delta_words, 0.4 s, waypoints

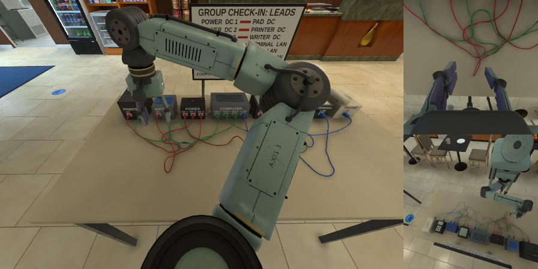R -152 309 378, 0 100 1, 100 0 3, 61. Base. Head 0 46. Camera 1294, 0 72 70, 100 0 0

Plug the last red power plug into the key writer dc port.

R right 2 up 3 near 4 tipnear 1 B500500500 E501500
